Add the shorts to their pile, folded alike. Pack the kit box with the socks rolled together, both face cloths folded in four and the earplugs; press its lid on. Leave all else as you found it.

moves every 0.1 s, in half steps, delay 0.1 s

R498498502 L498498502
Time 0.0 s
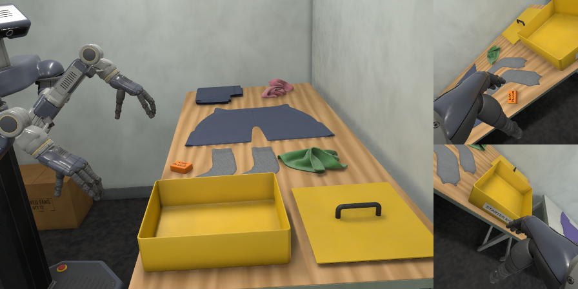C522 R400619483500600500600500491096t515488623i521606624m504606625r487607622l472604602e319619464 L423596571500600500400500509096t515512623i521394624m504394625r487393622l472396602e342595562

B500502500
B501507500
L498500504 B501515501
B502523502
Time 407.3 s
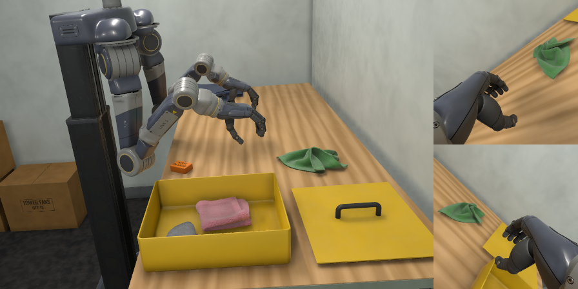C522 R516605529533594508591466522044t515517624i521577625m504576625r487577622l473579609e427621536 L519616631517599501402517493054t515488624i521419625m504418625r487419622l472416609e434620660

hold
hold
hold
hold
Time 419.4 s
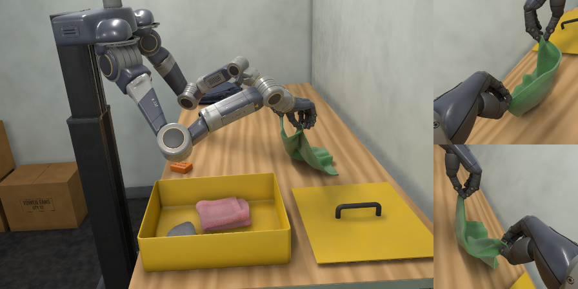C522 R559612561523594523565467568000t516541623i520555625m504552624r488550622l472551610e463597505 L550616610523597490410525536000t515453621i521446625m504448624r487450622l473448609e462610670

R478464503500478502500 L495466518500496500500
R480466503498476502500 L495466516
R480466503498476502500 L495466516500498502500
R482466503500478502500 L495466516502498502500
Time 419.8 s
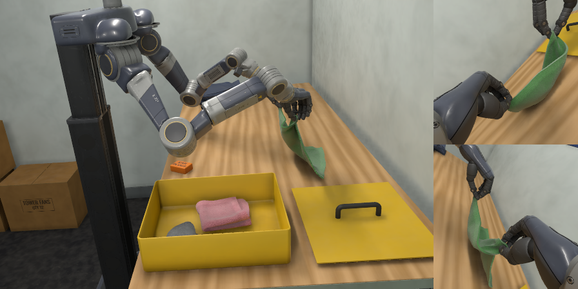C522 R555604562518595526553469579000t516541623i520555625m504552624r488550622l472551610e467592503 L549608613524597491409525534000t515453621i521446625m504448624r487450622l473448609e465607672

R484468503500478500500 L495466514500496500500
R486468503500478500500 L495466514500496500500
R486470503500478500500 L495466512
R488472503500478500500 L495468510500498500500
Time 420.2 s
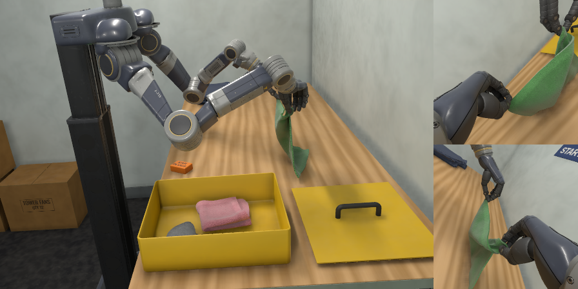C522 R551597562513595528539469587000t516541623i520555625m504552624r488550622l472551610e471588502 L549601617523597492408525531000t515453621i521446625m504448624r487450622l473448609e468604673

R490472503500480500500 L495468510500496500500
R490474503500480500500 L495468510
R490476503498480500500 L495468510500496500500
R490476503498482500500 L494468508
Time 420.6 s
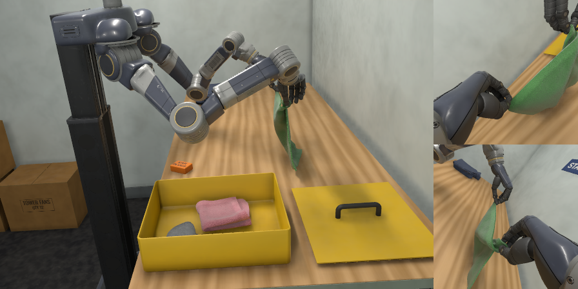C522 R549591563508595530524469592000t516541623i520555625m504552624r488550622l472551610e475583503 L548594619523597492408524530000t515453621i521446625m504448624r487450622l473448609e471601674

R490476503500482500500e520470501 L496468508500498500500
R492478502500482502500m500498499 L496472508500498500500
R494480502500482502500 L496472506500496500500
R494480502500484500500 L494472506e516480507
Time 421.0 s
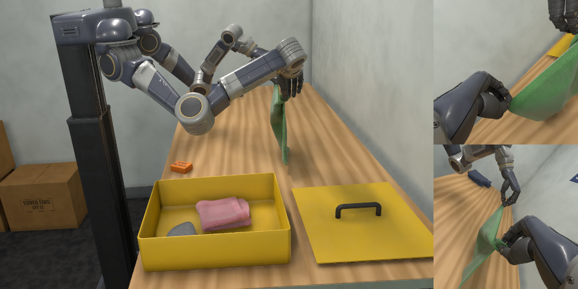C522 R548586563504595530511469595000t517541623i520555625m504552624r488550622l472551610e479577503 L548588620523597493407524528000t514453621i521446625m504448624r487450622l473448609e474598675

R494482502500486498500 L496474506500498500500
R496488502500490500500 L496484504
hold
hold
